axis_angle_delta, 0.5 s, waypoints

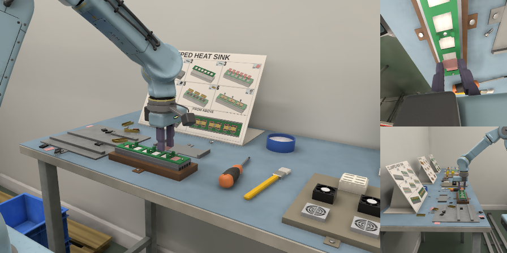R 444 -173 63, 1 0 -100, 100 -1 1, 25. Base. Camera -156 -639 335, 81 52 -28, 54 -84 2

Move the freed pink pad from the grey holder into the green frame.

position: 0.0 0.0 -0.5; rotation: -0.42 -0.54 0.73 0.1; gripper: 2.1
base: 0.0 0.0 0.0
